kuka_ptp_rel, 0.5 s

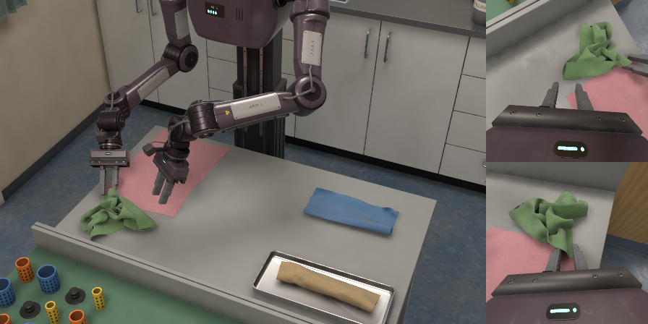R joints -6 -4 17 90 -36 -37 -8, 540 -201 861, 68 30 -67, 41 -91 0, 22. L joints 47 18 -58 77 -60 -44 79, 572 1 942, 35 -24 -91, -58 -82 0, 33. Torso joints 864. Base. Camera 1640 754 2069, -71 -33 -62, -42 91 -1

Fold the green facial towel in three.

R: PTP_REL {A1 -0.15, A2 -0.04, A3 -0.25, A4 0.30, A5 0.34, A6 -0.29, A7 -0.11}
R: GRIP(9.2)
